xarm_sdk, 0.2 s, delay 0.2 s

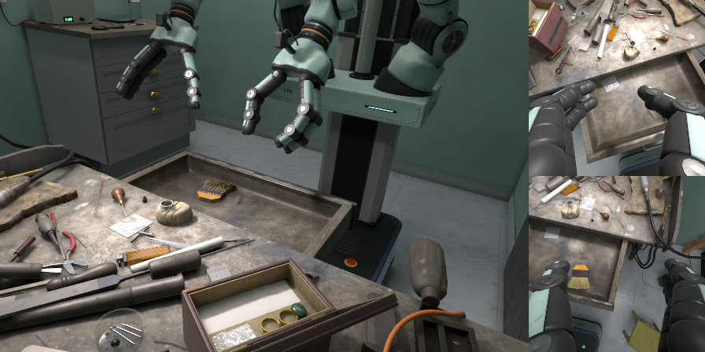R 698 -250 222, 56 11 -82, 18 -98 -1, 152, tips 0 -92 177, 15 90 178, -15 91 178. L 741 61 218, 56 -13 -82, -24 -97 -1, 70, tips 0 47 177, 15 -45 178, -15 -45 178. Camera 1310 371 453, -78 -43 -45, -51 86 6
right.set_servo_cartesian([697.8, -250.3, 221.8, -179.6, -34.9, 10.1])
right.set_gripper_position(850)
right.move_thumb(0.0, -91.9, 177.2)
right.move_index(15.2, 90.5, 178.3)
right.move_middle(-15.2, 90.6, 178.3)
left.set_servo_cartesian([741.5, 61.2, 218.4, -179.5, -35.2, -14.4])
left.set_gripper_position(388)
left.move_thumb(0.0, 46.6, 176.6)
left.move_index(15.2, -45.4, 178.0)
left.move_middle(-15.2, -45.4, 178.0)

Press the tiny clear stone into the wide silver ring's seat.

right.set_servo_cartesian([697.9, -250.4, 221.8, -179.6, -34.9, 10.1])
right.move_thumb(0.0, -91.2, 177.2)
right.move_index(15.2, 90.4, 178.4)
right.move_middle(-15.2, 90.5, 178.4)
left.set_servo_cartesian([734.1, 66.8, 221.5, -179.5, -35.0, -14.4])
left.set_gripper_position(393)
left.move_thumb(0.0, 47.6, 176.7)
left.move_index(15.2, -45.8, 178.0)
left.move_middle(-15.2, -45.8, 178.1)
